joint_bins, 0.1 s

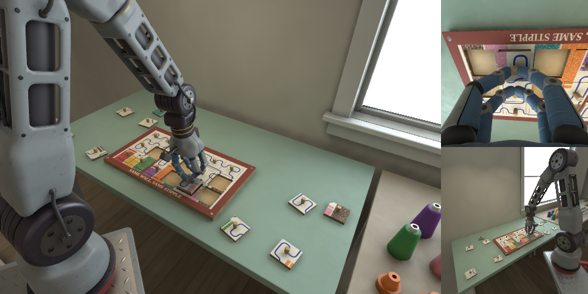R joints 60 11 138 -10 27 -85, 476 -329 52, -2 -11 -99, 83 55 -8, 6, tips 18 -11 147, 18 11 147, -18 5 145, -18 -6 145. Torso joints 334. Base. Camera -123 -160 604, 74 -32 -59, -39 -92 1

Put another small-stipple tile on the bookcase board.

127 128 129 128 127 129 0 128 128 128 128 128 128 128 128 128 128 128 128 128 128 128 128
